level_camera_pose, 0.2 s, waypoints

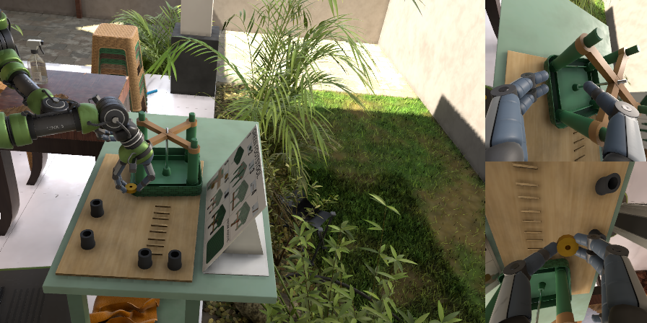R -232 804 1021, -13 99 -2, -98 -13 -17, 22, tips 0 -19 144, 12 20 146, -12 19 146. L -308 774 1257, 42 68 60, 88 -46 -9, 53, tips 0 36 145, 12 -35 146, -12 -35 146. Base. Camera 950, 6 56 83, 99 -10 0
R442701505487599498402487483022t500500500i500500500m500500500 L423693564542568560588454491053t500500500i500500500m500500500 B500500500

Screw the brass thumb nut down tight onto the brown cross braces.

R450693525488599498405488471008t500527487i500476490m500477490 L422697556561551561579460454053
